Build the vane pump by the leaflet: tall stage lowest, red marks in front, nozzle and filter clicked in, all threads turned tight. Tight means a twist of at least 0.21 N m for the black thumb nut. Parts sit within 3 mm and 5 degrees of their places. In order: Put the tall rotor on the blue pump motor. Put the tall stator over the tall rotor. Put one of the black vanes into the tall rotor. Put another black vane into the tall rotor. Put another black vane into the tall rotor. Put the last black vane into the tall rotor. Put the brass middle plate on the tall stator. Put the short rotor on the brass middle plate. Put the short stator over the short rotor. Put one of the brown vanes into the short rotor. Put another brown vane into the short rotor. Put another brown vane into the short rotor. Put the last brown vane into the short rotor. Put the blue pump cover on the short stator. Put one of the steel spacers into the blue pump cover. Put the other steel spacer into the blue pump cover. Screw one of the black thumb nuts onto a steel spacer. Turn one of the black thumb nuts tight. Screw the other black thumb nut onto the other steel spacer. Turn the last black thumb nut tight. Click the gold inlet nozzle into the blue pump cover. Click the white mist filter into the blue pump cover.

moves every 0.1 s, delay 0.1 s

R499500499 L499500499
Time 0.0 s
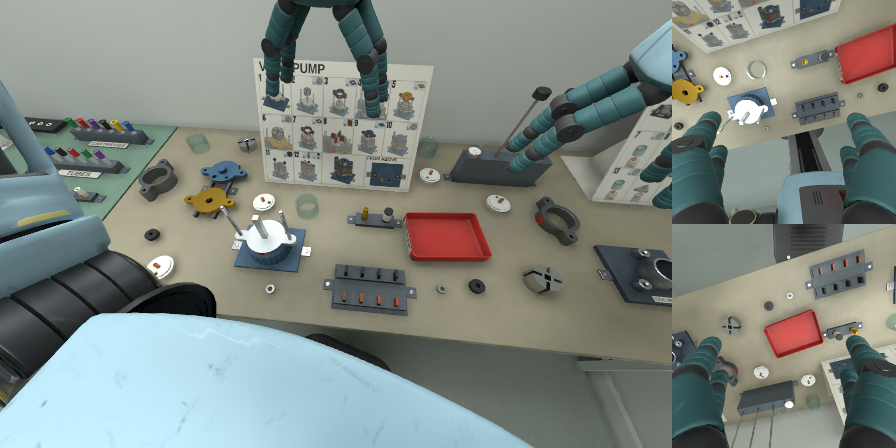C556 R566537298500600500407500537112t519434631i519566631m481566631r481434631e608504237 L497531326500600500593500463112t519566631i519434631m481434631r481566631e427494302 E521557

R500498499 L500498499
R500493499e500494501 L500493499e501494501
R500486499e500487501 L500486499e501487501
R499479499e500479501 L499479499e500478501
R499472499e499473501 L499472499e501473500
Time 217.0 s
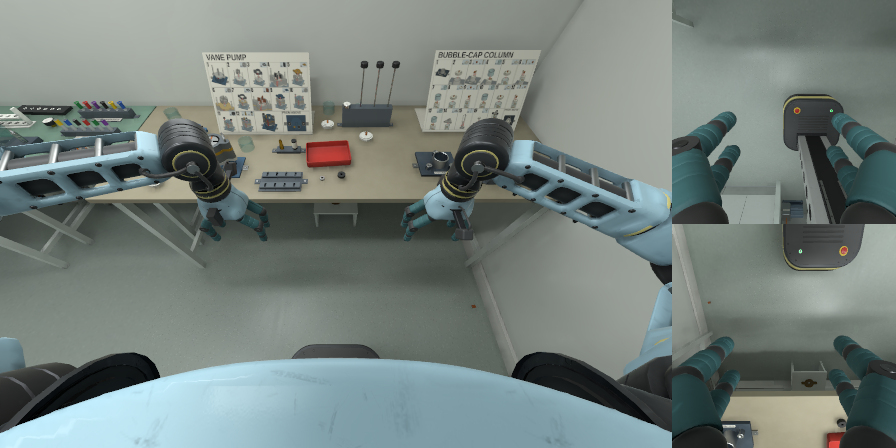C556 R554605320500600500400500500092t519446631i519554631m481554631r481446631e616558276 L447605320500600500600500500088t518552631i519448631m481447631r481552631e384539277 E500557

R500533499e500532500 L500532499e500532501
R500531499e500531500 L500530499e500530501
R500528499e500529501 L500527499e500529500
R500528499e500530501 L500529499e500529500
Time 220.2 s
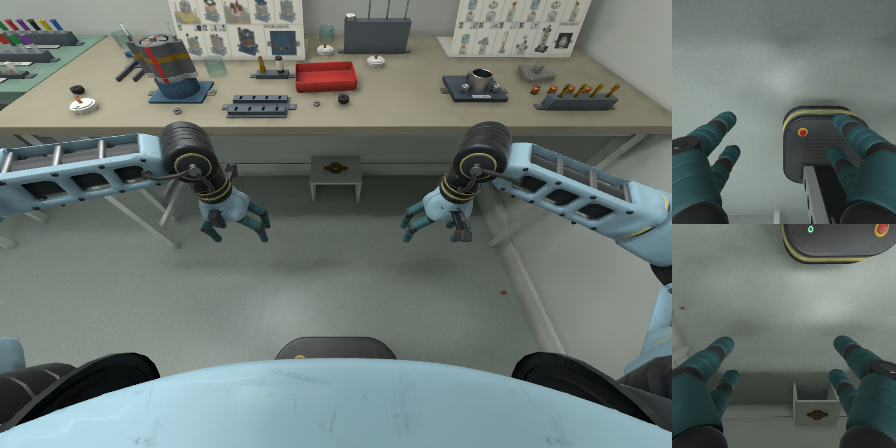C556 R554606320500600500400500500092t519446631i519554631m481554631r481446631e616558276 L447606320500600500600500500088t518552631i519448631m481447631r481552631e384539278 E500557

R500530499e500532500 L500530499e500532500
R500528499e500531500 L500528499e500530500
R500525499e500529501 L500525499e500528500
R500520499e500525501 L500520499e500524500
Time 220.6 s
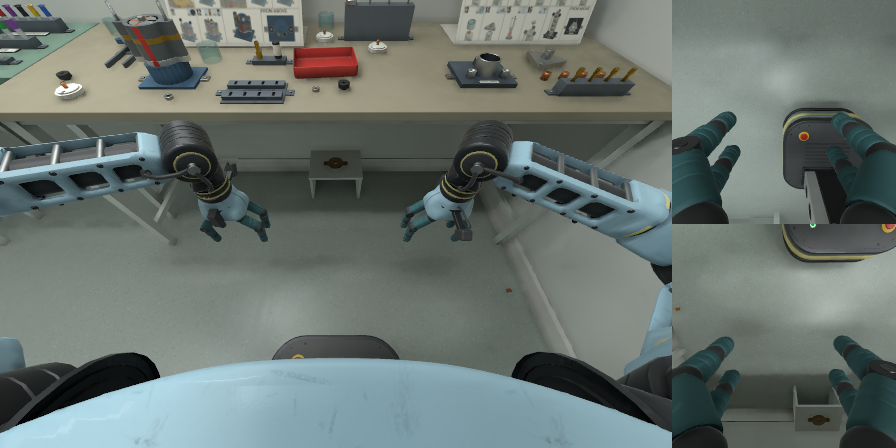C556 R554606320500600500400500500092t519446631i519554631m481554631r481446631e616557276 L447606320500600500600500500088t518552631i519448631m481447631r481552631e384539278 E500557

R500515499e500519501 L500515499e500519500
R500510499e499513501 L500510500
L500506500
hold
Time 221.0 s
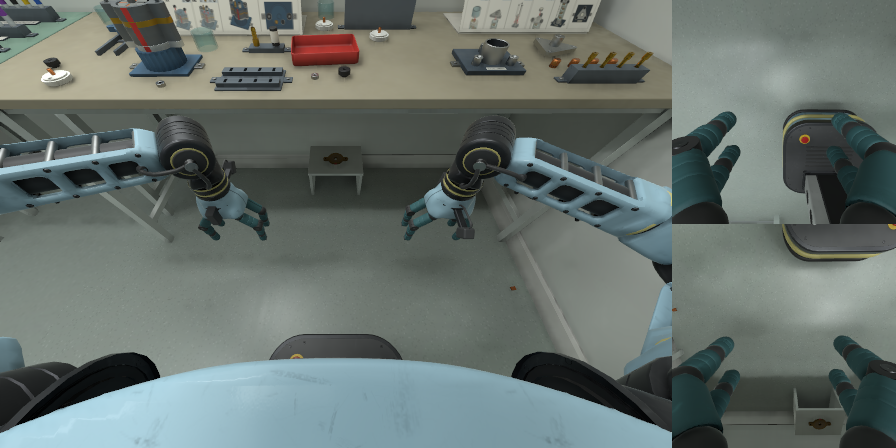C556 R554604320500600500400500500092t519446631i519554631m481554631r481446631e616557276 L447604320500600500600500500088t518552631i519448631m481447631r481552631e384538277 E500557

hold
L500501499
hold
hold
hold
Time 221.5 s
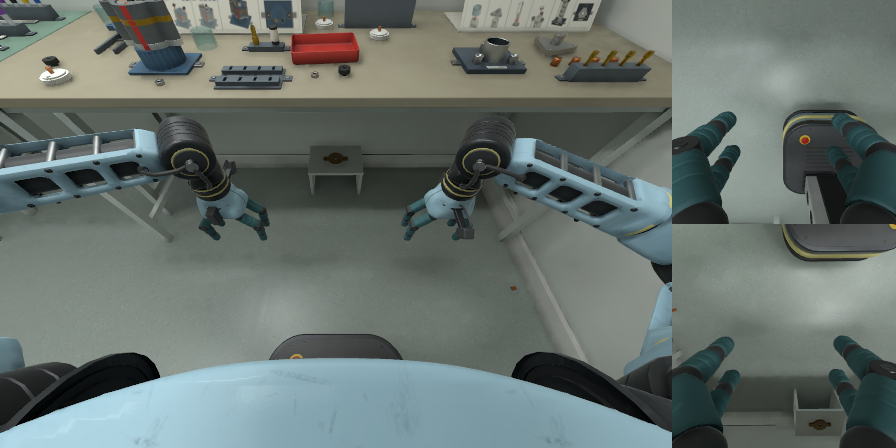C556 R554604320500600500400500500092t519446631i519554631m481554631r481446631e616557276 L447604320500600500600500500088t518552631i519448631m481447631r481552631e384538278 E500557

R500503499 L500502499
R500506499e500506500 L500506499e500507500
R500511499e500511501 L500511499e500512500
R500516500e500517501 L500516499e500518500
R500521500e500522501 L500521500e500522500
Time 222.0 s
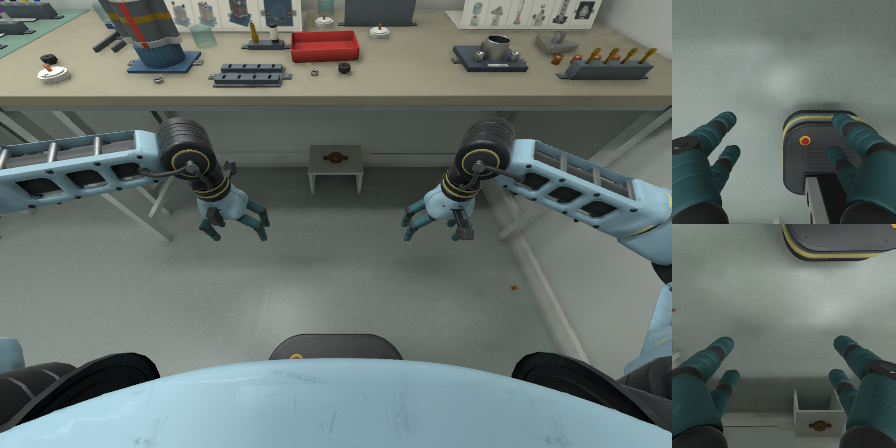C556 R554604320500600500400500500092t519446631i519554631m481554631r481446631e616556276 L447604320500600500600500500088t518552631i519448631m481447631r481552631e384537278 E500557

R500526500e500527500 L500526500e500527501
R500531499e500529500 L500531500e500529501
R500535499e500532500 L500535499e500532501
R500537499e500533500 L500537499e500533501
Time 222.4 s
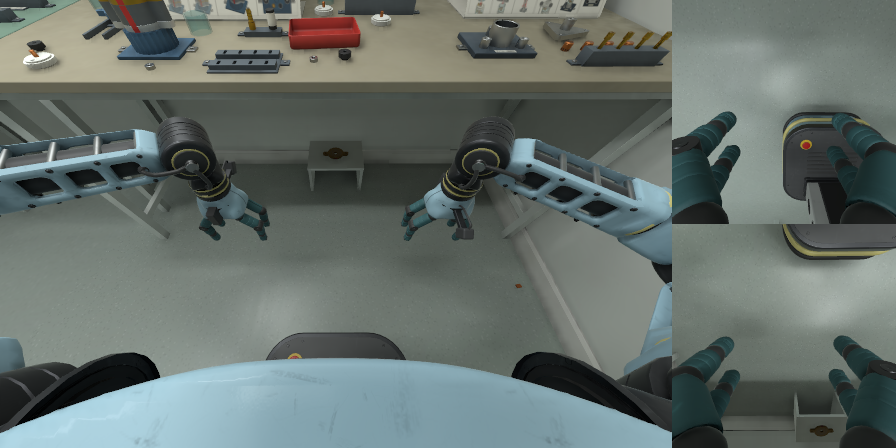C556 R554605320500600500400500500092t519446631i519554631m481554631r481446631e616556276 L447605320500600500600500500088t518552631i519448631m481447631r481552631e384537278 E500557

R500536499e500534500 L500536499e500534501
R500533500e500534500 L500533499e500533501
R500531500e500532500 L500531499e500532501
R500529500e500530500 L500528500e500529500
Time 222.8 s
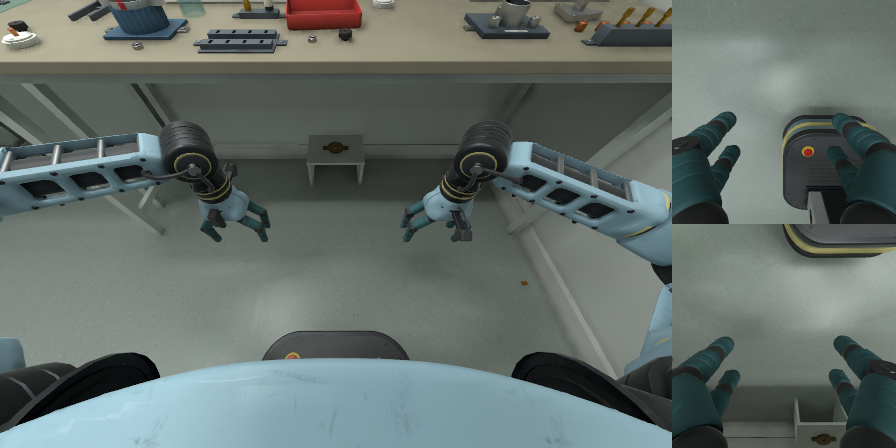C556 R554606320500600500400500500092t519446631i519554631m481554631r481446631e616556276 L447606320500600500600500500088t518552631i519448631m481447631r481552631e384537278 E500557

R500529499e500530500 L500529500e500529500
R500530499e500531500 L500530500e500530500
R500529499e500531500 L500530499e500531500
R500530500e500531500 L500530499e500531500
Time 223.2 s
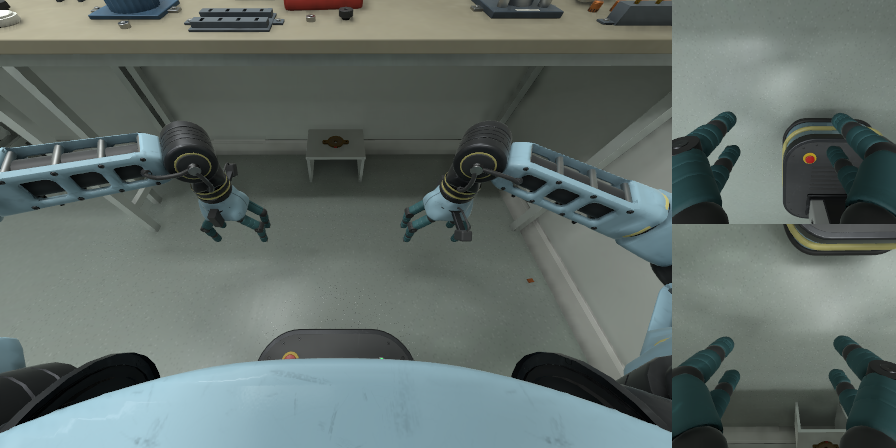C556 R554606320500600500400500500092t519446631i519554631m481554631r481446631e616556276 L447606320500600500600500500088t518552631i519448631m481447631r481552631e384537278 E500557

R500529500e500530501 L500529499e500530500
R500531500e500531500 L500531500e500531500
R500530499e500531500 L500530500e500531500
R500531499e500531500 L500531500e500532501
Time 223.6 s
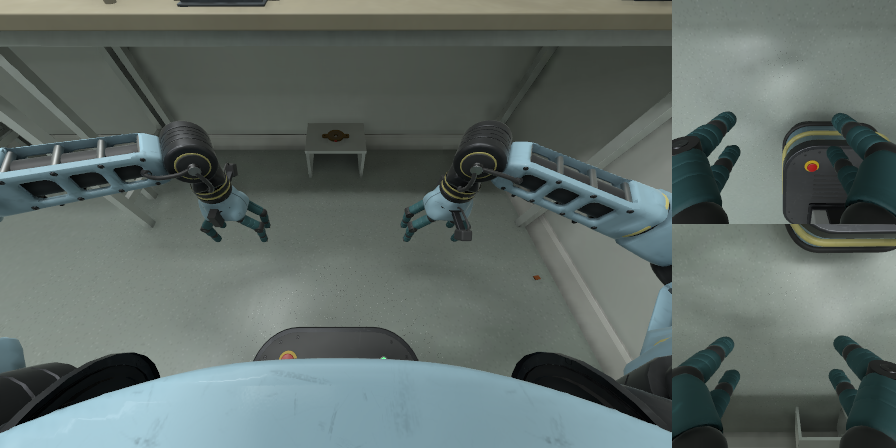C556 R554606320500600500400500500092t519446631i519554631m481554631r481446631e616556276 L447606320500600500600500500088t518552631i519448631m481447631r481552631e384537278 E500557

R500528499e500530500 L500528499e500530500
R500529500e500530500 L500529499e500529500
R500528500e500529501 L500528499e500529500
R500530500e500530501 L500530500e500530500
